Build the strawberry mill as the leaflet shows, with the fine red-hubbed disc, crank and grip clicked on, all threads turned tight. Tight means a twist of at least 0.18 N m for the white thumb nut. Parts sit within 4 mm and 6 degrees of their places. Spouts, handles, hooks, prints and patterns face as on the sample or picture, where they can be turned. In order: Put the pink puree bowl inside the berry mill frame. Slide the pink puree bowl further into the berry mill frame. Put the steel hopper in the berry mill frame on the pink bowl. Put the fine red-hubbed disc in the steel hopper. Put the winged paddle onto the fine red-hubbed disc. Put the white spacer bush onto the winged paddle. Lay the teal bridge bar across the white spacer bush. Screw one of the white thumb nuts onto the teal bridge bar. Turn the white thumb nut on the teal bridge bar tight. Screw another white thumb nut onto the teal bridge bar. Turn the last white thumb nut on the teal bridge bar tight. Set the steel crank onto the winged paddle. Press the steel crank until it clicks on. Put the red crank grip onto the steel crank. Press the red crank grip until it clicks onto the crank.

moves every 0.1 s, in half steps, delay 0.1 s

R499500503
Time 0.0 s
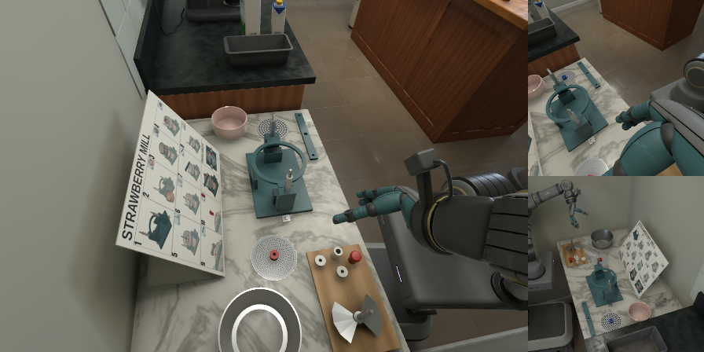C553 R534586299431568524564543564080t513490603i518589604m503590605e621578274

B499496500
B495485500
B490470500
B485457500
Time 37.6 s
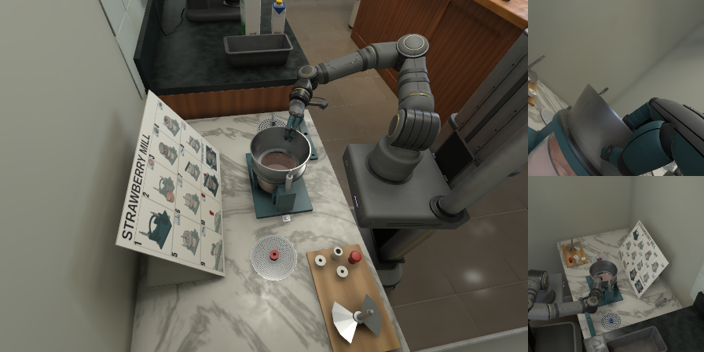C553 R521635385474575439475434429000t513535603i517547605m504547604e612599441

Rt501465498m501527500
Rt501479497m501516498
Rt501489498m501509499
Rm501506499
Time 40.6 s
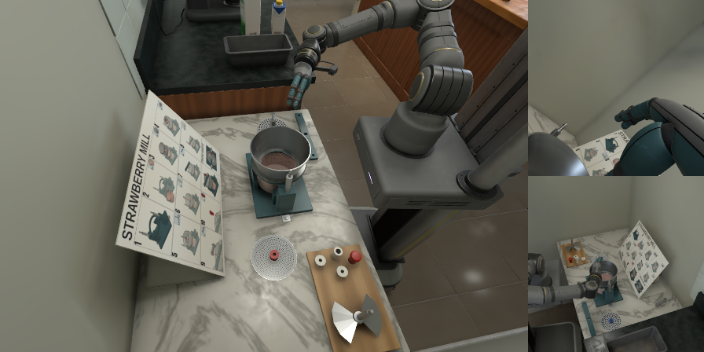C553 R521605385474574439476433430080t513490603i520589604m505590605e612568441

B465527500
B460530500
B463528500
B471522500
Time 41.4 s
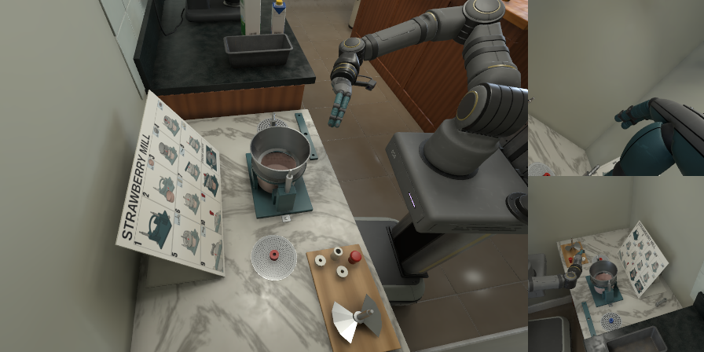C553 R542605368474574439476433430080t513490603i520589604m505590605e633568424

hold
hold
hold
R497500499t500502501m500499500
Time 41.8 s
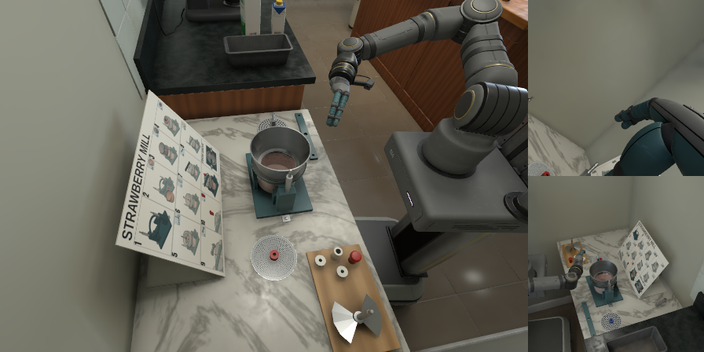C553 R542605369474574439476433430080t513490603i520589604m505590605e633568424

R492502488504502500500t500511501i500494501m500493500
R484506472509506500500t500516501i500489501m500488500
R471512445517510498500t500511500i500488500m500487500
R459522422523514497500t500508500i500489500m500488500
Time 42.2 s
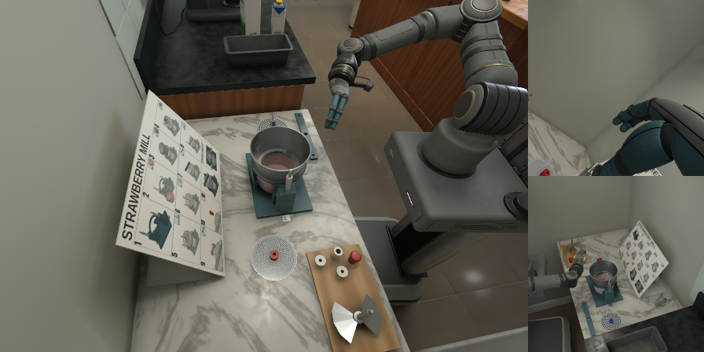C553 R540606365472577443474436427065t512501604i520578605m505579605e631566424

R450532404528518497500t500508500i500488500m500488500
R446542395532520497500t500507499i500488500m500488500
R445550393532522497500t500500498i500495500m500495500
R443558394532520497500t500503499i500496500m500496500
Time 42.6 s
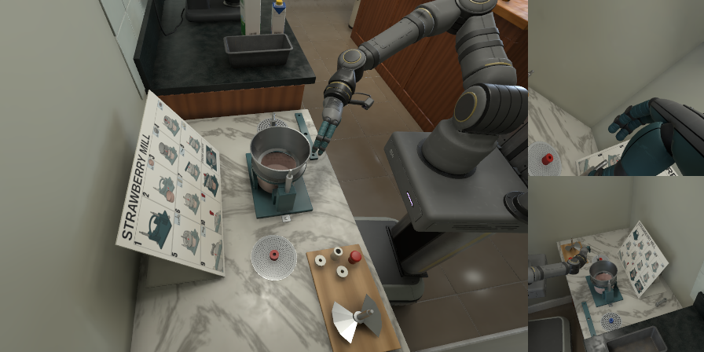C553 R533611351470585457466448422044t512510605i520566605m505566605e623561422

R445566398531520496500t500502500
R446572400531518496500t500504500
R449578402530518496500t500501500m501500500
R449580407530516496500t501508499i500496499m500496499
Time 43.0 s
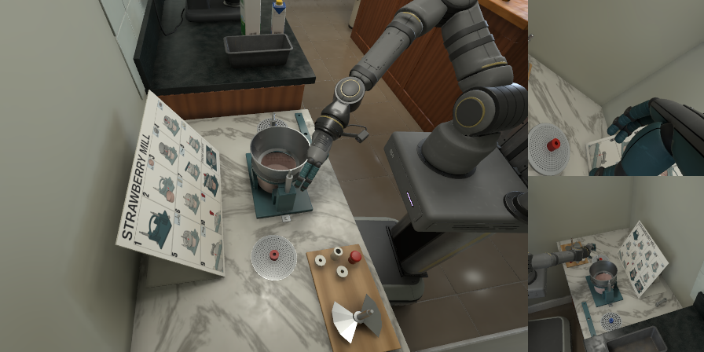C553 R523625332469592479455466418039t513512605i520564605m505564605e599552410

R450584409530516496500t500502500i500499500m500499500
R451586410529514495500t500506500i500498500m500497500
R453588414527514496500t500499500i500502500m500501500
R455588418525512496500m500501500e416514359
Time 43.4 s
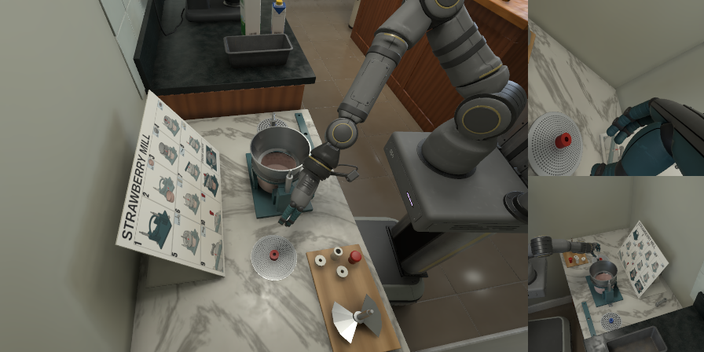C553 R515639318471596496448480417032t513517605i520562605m505562605e580549389

R461586430522512496500e430528374
R470582444519508497500e444538396
R480568465513506498500
R489552483
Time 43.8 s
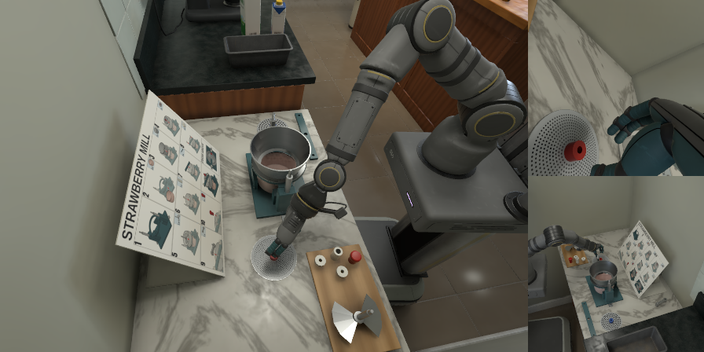C553 R509653308473596508443491418036t513515604i520564605m505563605e569555371

R497532495
hold
hold
hold
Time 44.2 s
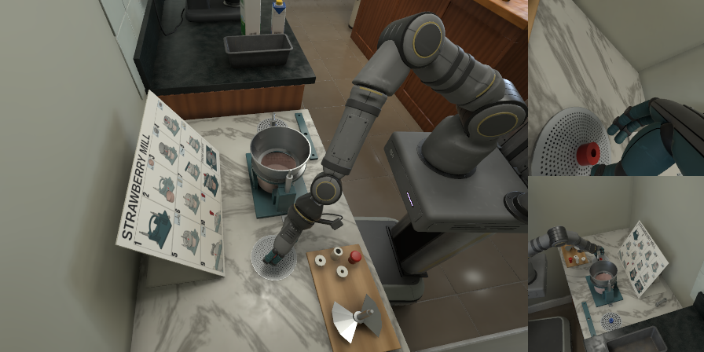C553 R509657307473596509442491419036t513515604i520564605m505563605e567558370

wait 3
R499498503
hold
hold
R501504502
R503512501
R503522501
R503530501t500503500i500498500m500498500
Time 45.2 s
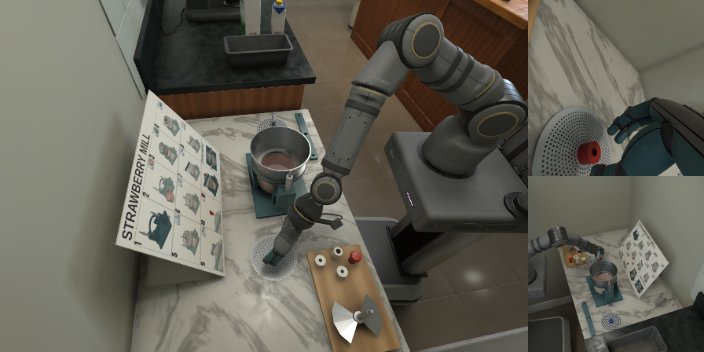C553 R509658307473596509442491419036t513515604i520564605m505563605e567558370

R501528502500502500500t500505500i500496500m500496500
R501522502m500496500
R501512502t500504500i500496500m500496500
Rt500504500i500496500m500496500
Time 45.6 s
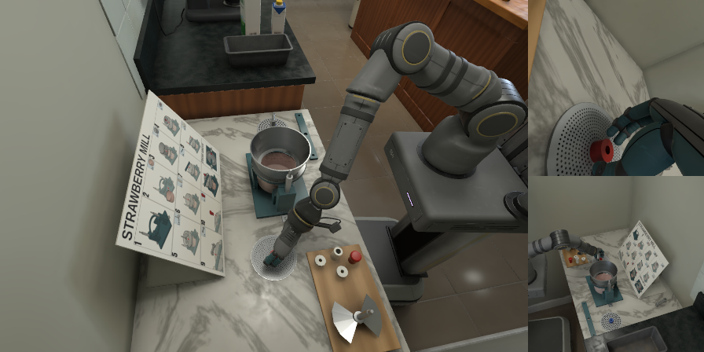C553 R509663308473596509442491419028t513519604i520560605m505559605e565563371

Rt500504500i500496500m500496500
Rt500504500i500496500m500496500
Rt500504500i500496500m500496500
Rt500499500i500496500m500501500
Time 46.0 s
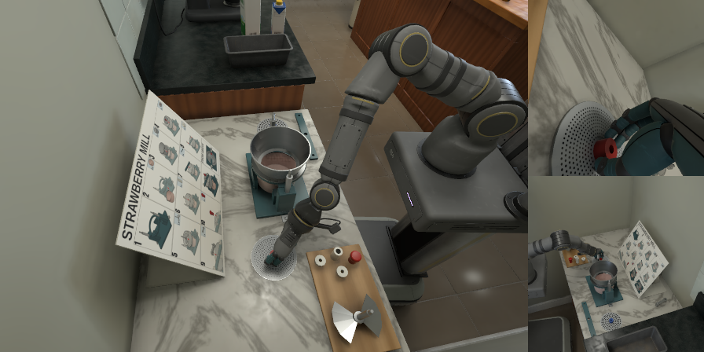C553 R509663308473596509442491419019t513523605i520555605m505555605e565563371

Ri500498500m500501500
Rt500506498m500497499
R500496500t501513497i499497499m500494498
R500488500t500509498i500499499m500496499
R500468500t500508498i500497499m500496499
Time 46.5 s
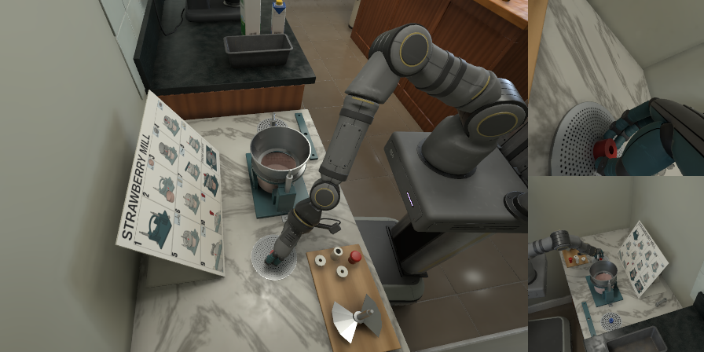C553 R509663308473596509442491419018t513524604i520554605m506554605e565563371

R501440502t500509498i499496499
R501410502t501510498m499494498
R499386503t501511497i499495499
R500370504500498500500t501512496i499494498m499493497
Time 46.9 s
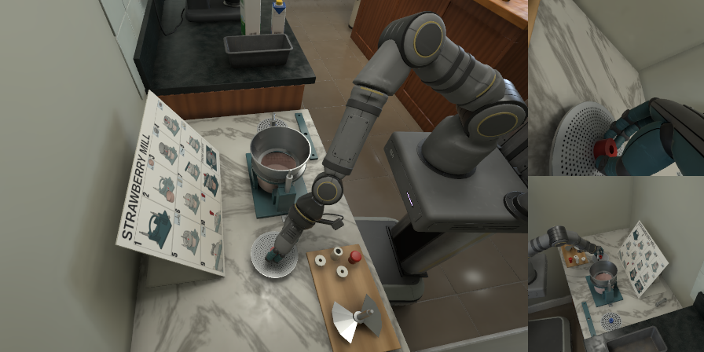C553 R509655308473596509442491419017t513525604i520554605m506555605e569555369

R501364511t501514496m500493497
R502366526500496500500i499493498m500492497
R503372546499494498500
R504382567499492498500t501514495e589438500
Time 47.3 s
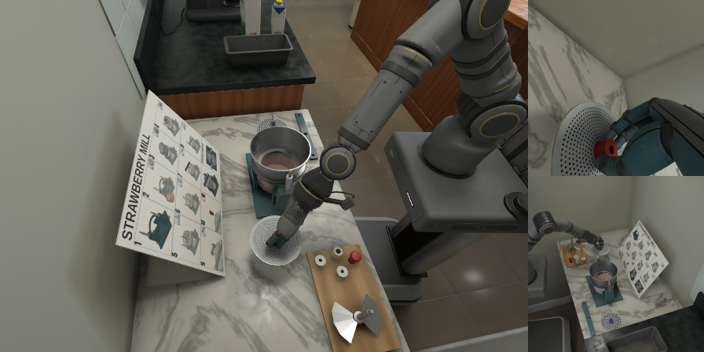C553 R509631310472596509443491418016t513525604i519553605m505554605e586536363

R505392587500490500500e583452510
R505406600500490500500
R507420613500488500500
R507440622499486498500
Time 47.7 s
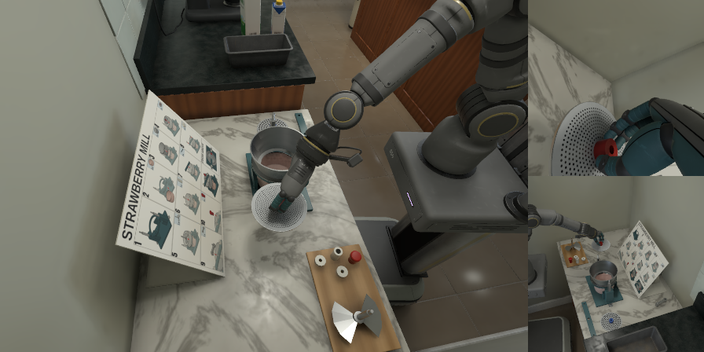C553 R510615321472596507447491416016t513525604i519553605m505554605e597529365

R507458631499484498500
R508476632499484498500
R508492632500484500500
R508516623502486499500
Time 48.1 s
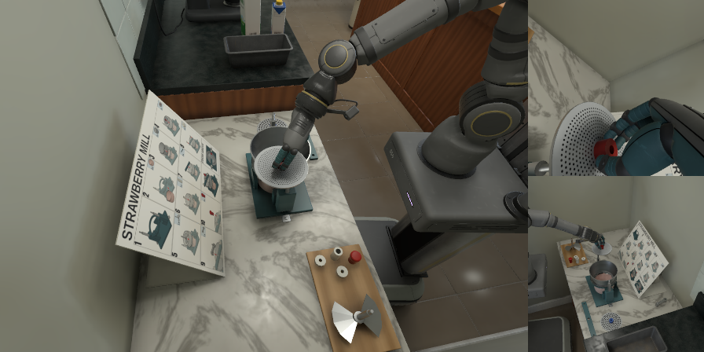C553 R512606345472596504455491411016t513525604i519553605m505554605e603527370

R505544614502486499500
R504572598501488497500
R504598581499490498500
R505610560t500514496
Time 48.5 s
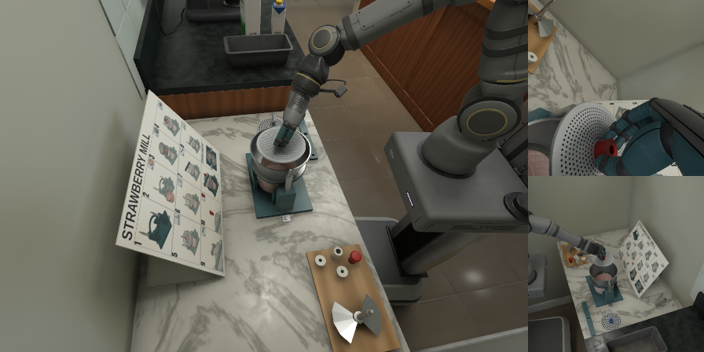C553 R512612361472596503462492408016t513525604i519553605m505554605e600529376

R504612538500496500500
R504596521
R502568508
R501540502
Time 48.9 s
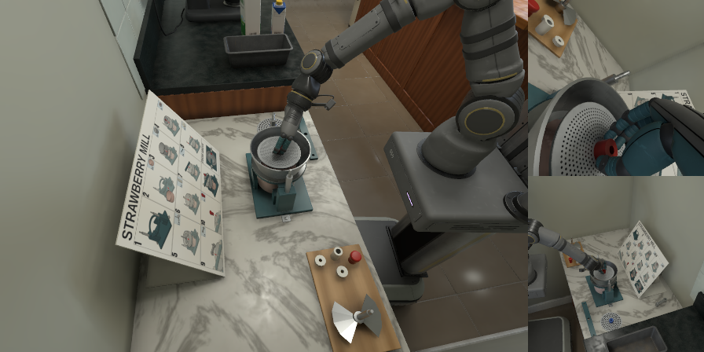C553 R513630369472596501465491407016t513525604i519553605m505554605e592537385

R500518500
hold
hold
hold
